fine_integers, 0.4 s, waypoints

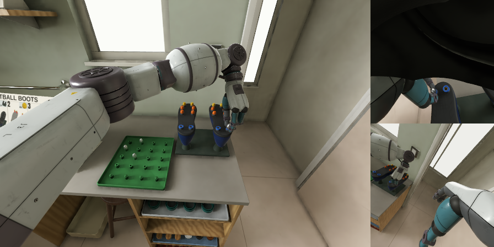R 469 -433 469, 0 0 -100, 100 0 0, 119, tips 21 -14 152, 30 130 154, 6 130 155. L 708 -147 173, -2 0 -100, 96 27 -2, 6, tips 22 -39 153, 24 -74 155, 9 -56 79. Base. Head 3 36. Camera 243 5 514, 81 4 -59, 5 -100 0
46891,-43282,46930,22186,22197,-5,11900,2128,-1360,15190,2995,12960,15360,574,13026,15451,70772,-14743,17295,-18936,-24937,193,615,2191,-3871,15287,2424,-7448,15466,877,-5603,7909,0,0,0,528,6278

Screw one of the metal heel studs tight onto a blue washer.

46881,-43289,46930,22186,22198,-5,11900,2124,-1353,15192,2996,12954,15362,572,13022,15453,70760,-14745,17279,-18935,-24935,192,1011,2190,-3665,15281,2359,-7855,15464,878,-5603,8109,-1,6,0,530,6278
